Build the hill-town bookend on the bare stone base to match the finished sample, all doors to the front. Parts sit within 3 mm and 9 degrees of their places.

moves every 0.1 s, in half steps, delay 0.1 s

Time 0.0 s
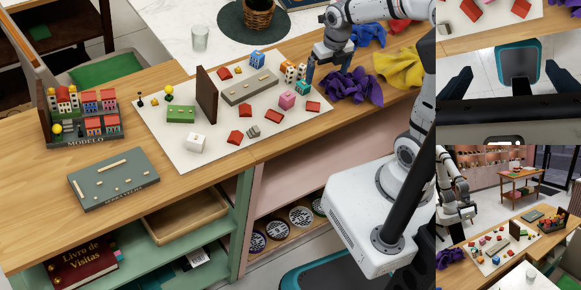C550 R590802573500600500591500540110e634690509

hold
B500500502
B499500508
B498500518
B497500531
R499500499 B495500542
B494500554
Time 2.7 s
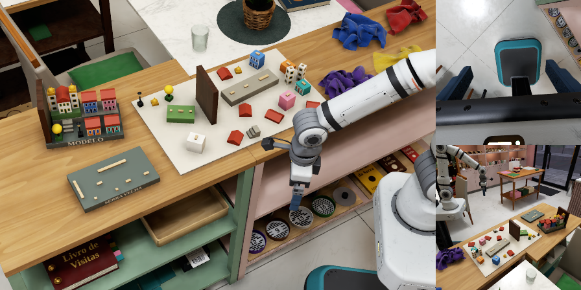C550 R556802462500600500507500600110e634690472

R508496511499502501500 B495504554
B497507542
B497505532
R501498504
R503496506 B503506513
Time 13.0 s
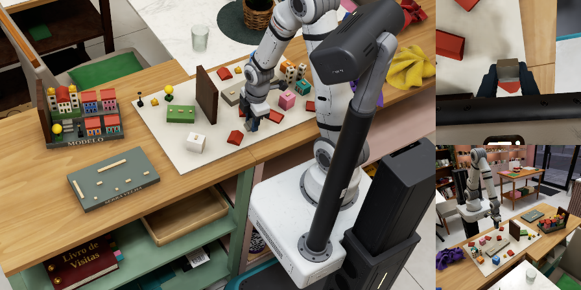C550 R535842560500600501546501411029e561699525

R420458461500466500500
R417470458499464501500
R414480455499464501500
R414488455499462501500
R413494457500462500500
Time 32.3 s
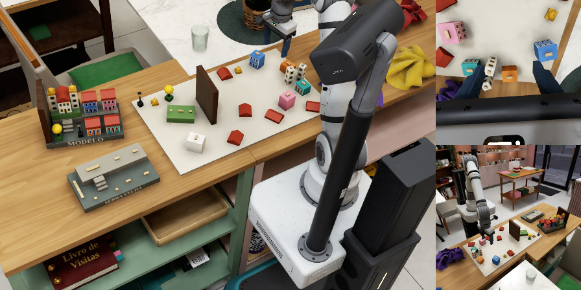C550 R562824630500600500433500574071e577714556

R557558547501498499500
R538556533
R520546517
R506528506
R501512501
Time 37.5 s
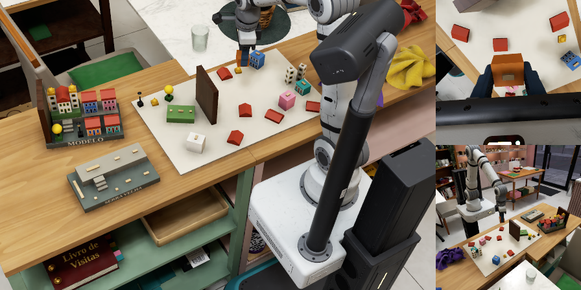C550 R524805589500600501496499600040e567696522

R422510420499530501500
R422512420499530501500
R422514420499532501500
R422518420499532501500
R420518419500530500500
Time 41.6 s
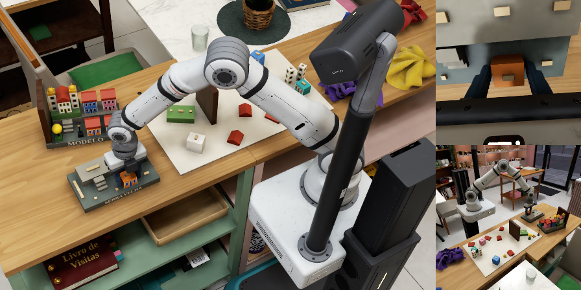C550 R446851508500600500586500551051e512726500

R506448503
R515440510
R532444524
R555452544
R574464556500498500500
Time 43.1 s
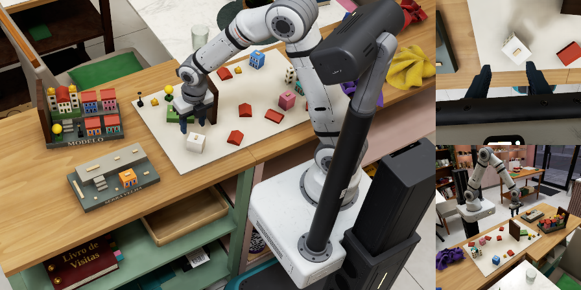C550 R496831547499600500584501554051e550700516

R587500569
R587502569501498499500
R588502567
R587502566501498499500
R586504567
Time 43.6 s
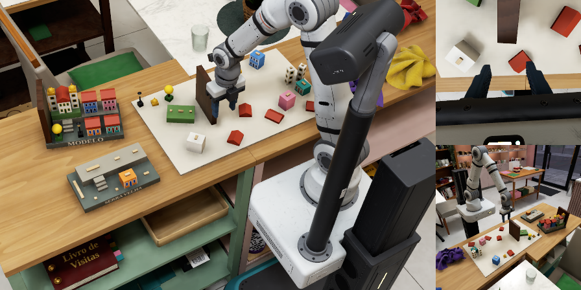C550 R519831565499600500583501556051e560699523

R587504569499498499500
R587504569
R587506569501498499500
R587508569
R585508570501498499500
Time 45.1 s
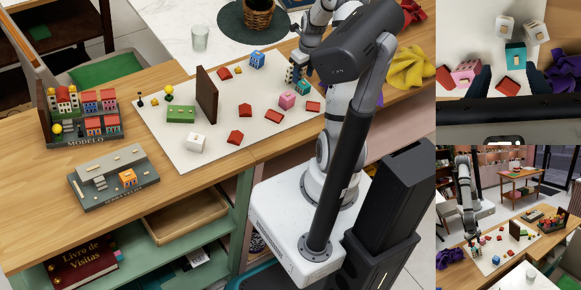C550 R584843615499600500580501560051e587713556

R503512503
R500502500501500499500
hold
hold
R500512500
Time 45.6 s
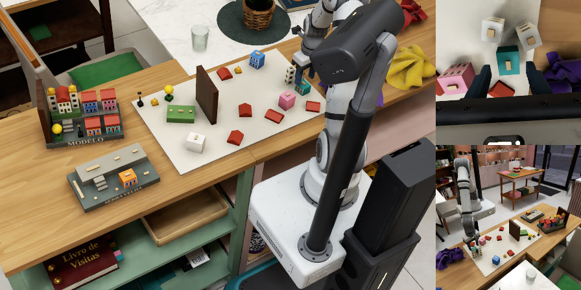C550 R585845615500600500580500560051e587713557

R501524499
R501534499
R500536500
R500532500
R500522500
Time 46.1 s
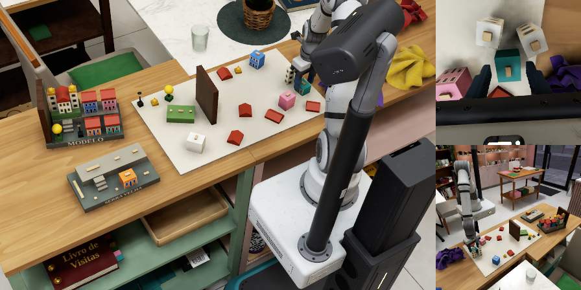C550 R585853615500600500580500560051e587718562

R500512500
hold
hold
hold
R500500500500498500460
R500500500500498500460
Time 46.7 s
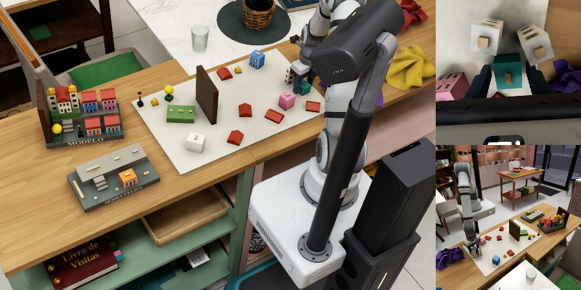C550 R585855615500600500580500560051e586719563

R500500500500500500460
R500498500500500500460
R501498499500500500490
R501500499500500500490
R499488499500500500490
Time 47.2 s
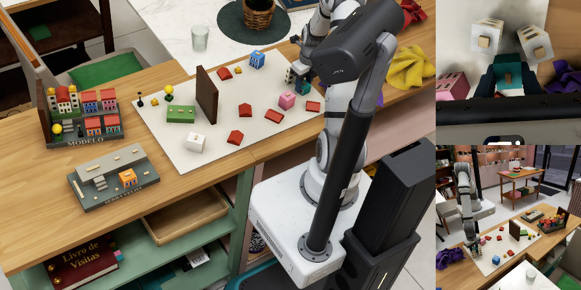C550 R585855615500600500580500560034e587719563

R496464499
R487438490500496500500
R476420479500492500500
R458416466500486500500
R440424453499480499500
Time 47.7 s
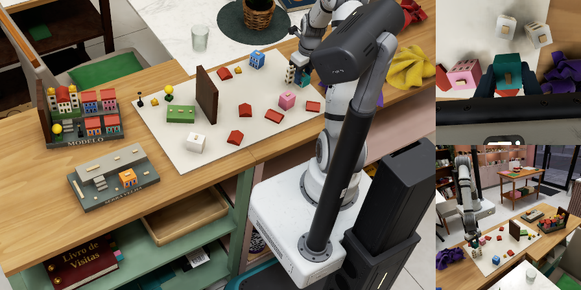C550 R580839611500600501576500565034e584709551

R427440443499476499500
R419454437499472501500
R414466433499470501500
R412476430499470501500
R410484428499470501500
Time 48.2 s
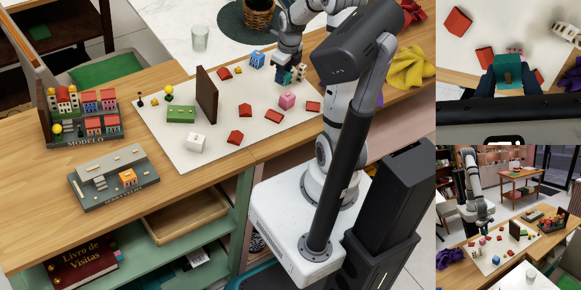C550 R558827594500600500558499582034e576699534

R409490430499470501500
R410496431500470500500
R409500430500470500500
R410502428499470501500
R410506428499470501500
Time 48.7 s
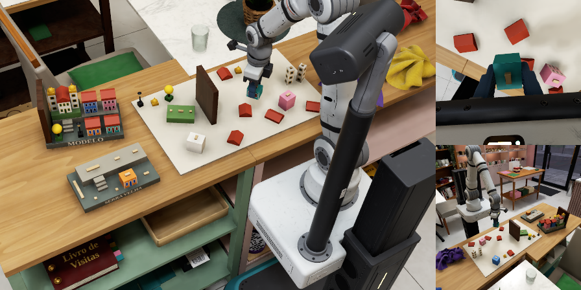C550 R534826575501600501533499594034e567697524

R409508430499470501500
R409510430499470501500
R409512430499470501500
R409514430500470503500
R407514431500470503500
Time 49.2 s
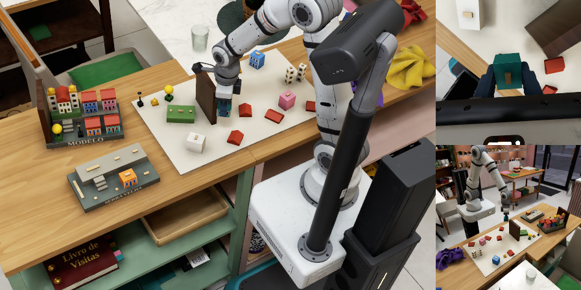C550 R510828556500600501506499600034e556698518

R409514430499470501500
R409514430499470501500
R409516430500470500500
R407518431500470500500
R407520431499470501500
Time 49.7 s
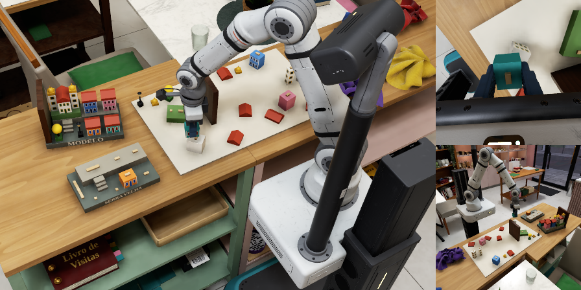C550 R486832537501600501478499598034e542703512

R409522430499470501500
R410524431499470501500
R414528435499472501500
R423534441499474501500
R441534454499480501500
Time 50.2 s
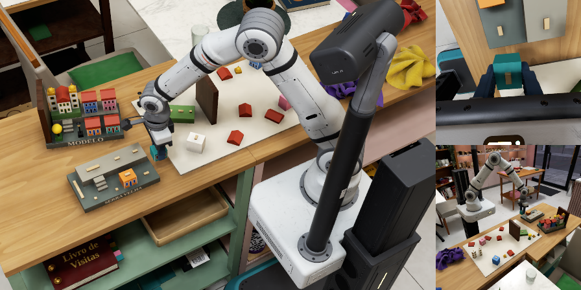C550 R463839520500600500454500589034e526713505

R464532471501488501500
R482524487501494501500
hold
hold
hold
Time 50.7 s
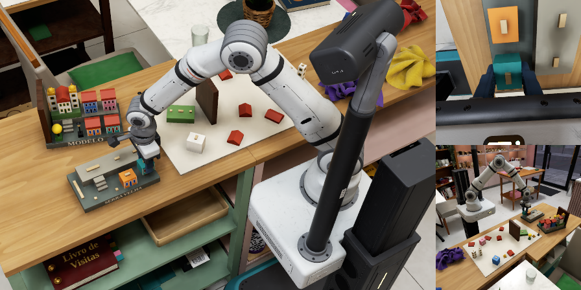C550 R458844516500600501448499586034e521717504

hold
R500510500
R500518500
R500522500
R500522500
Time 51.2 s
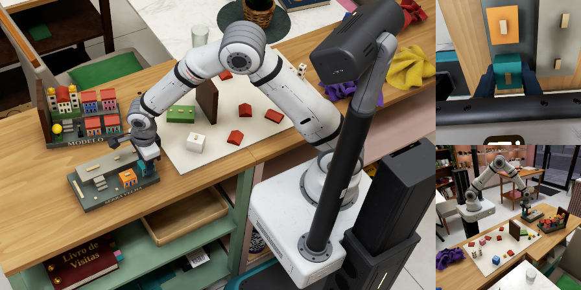C550 R458847516500600501448499586034e519718504

R500516500
R500512500
R500510500
R500510500
hold
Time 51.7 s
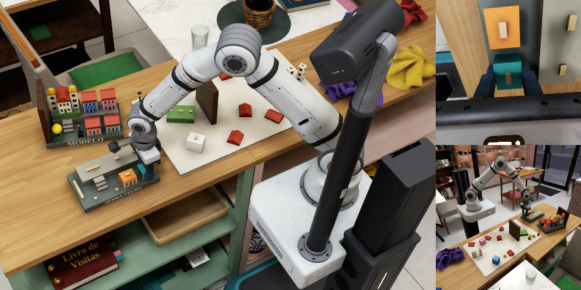C550 R458851516500600501448499586034e517720504

hold
R500500500500500500524
R500498500
hold
R503492500
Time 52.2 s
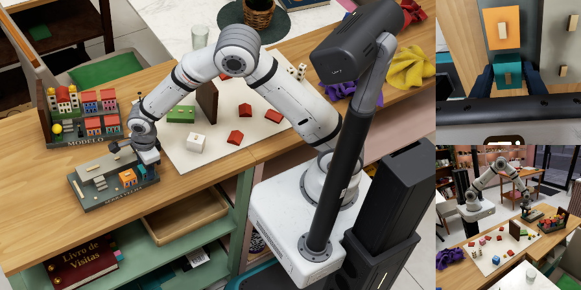C550 R458851516500600501448499586053e517720504

R504476501500502500500
R511456506500504500500
R531444520500512500500
R555440533500522500500
R576454546500528500500
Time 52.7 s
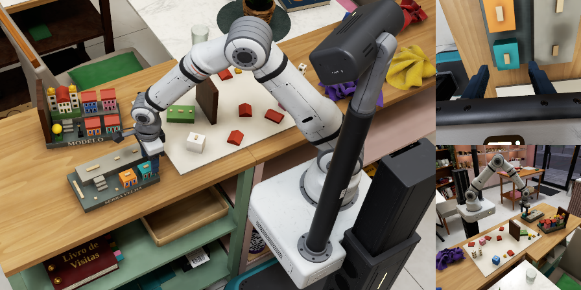C550 R465840520500600501456499590058e526712505

R589474553500534500500
R594492556499536499500
R596500558499536499500
R596508558500536500500
R594512556501536499500
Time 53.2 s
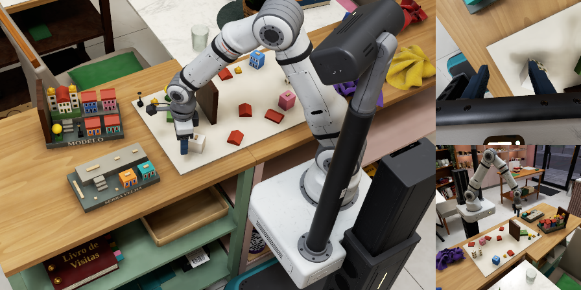C550 R489837535499600500487500599058e541704512

R594516556501536499500
R593518558500534500500
R593522558500534500500
R590526555501534499500
R581530549501532499500
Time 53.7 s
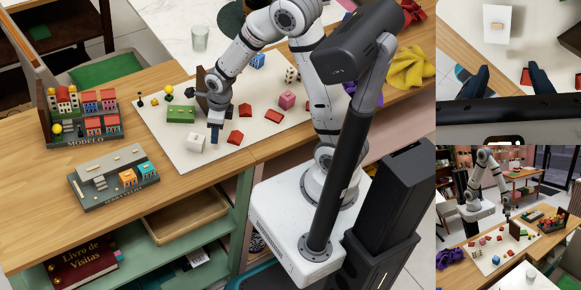C550 R514842550499600500520500598058e550702522

R570532543500528497500
R549530530500518497500
R527526516501510499500
R511516506
hold
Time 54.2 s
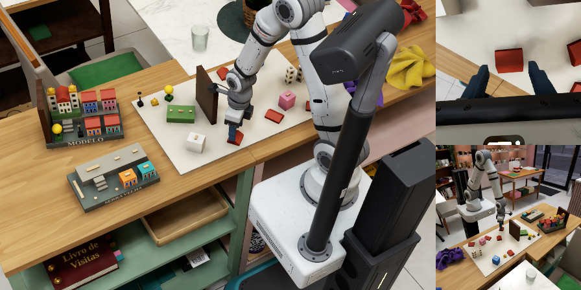C550 R526850557500600500534500594058e551705530

hold
hold
R500516500
R501532501
R501536501
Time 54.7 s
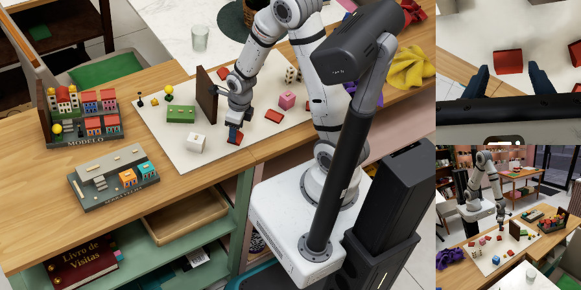C550 R526853557500600500534500594058e549707533

R500530500
R500516500
R500506500
hold
hold
R500498500500500500460
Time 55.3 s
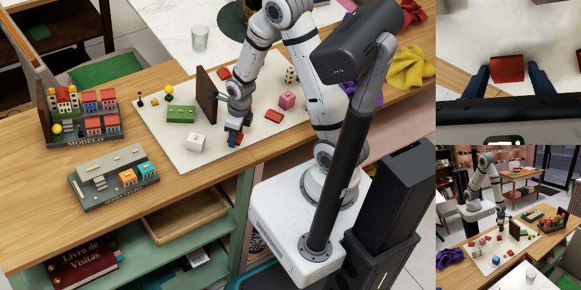C550 R526857557500600500534500594058e546710535

R500498500500500500460
R500500500500500500460
R500500500500500500460
R500500500500500500490
R500500500500500500490
R500498500500500500490
R499480499
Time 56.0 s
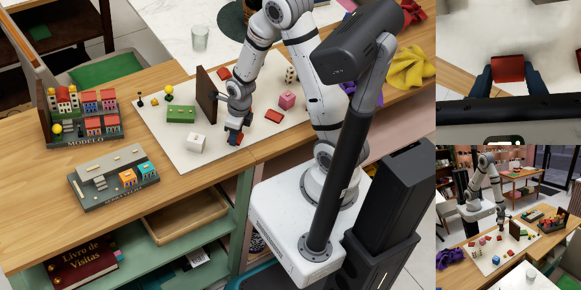C550 R526857557500600500534500594045e546710535

R494458497
R482436487500504500500
R465424478500508500500
R445428467500514500500
R431440458500518500500
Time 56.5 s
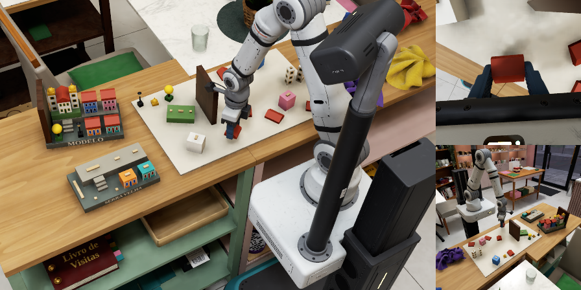C550 R520842554500600501538499592045e553701522

R420456452500520500500
R413466448499520501500
R410478445499522501500
R410486445499522501500
R410494445499522501500
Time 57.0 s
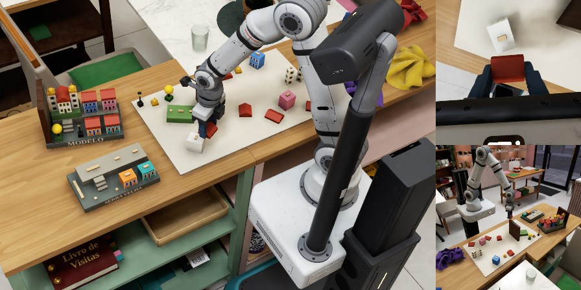C550 R498833540500600501555499583045e547700512

R409496444499522501500
R407500445499522501500
R407502445499522501500
R409504444499522501500
R409506444500522500500
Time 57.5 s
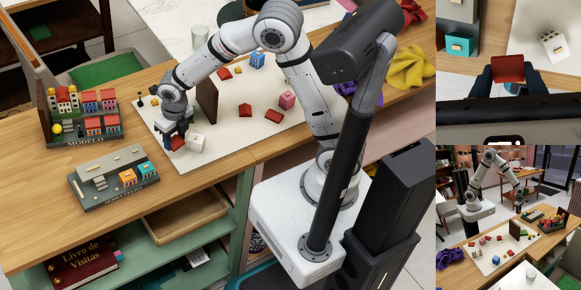C550 R474832525500600500571500570045e534707506

R409508444500524500500
R411510447499522501500
R420514452500520503500
R431518458500516503500
R452522471499512501500
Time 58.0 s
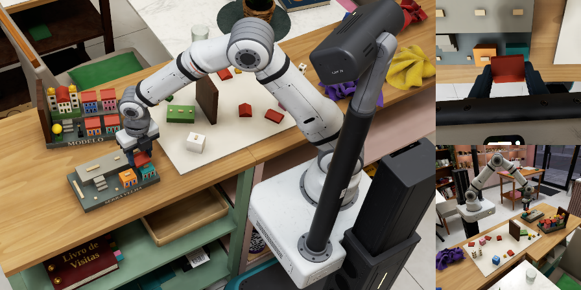C550 R451835511500600500584500555045e520717500

R473520484
R489512494500502500500
hold
hold
hold
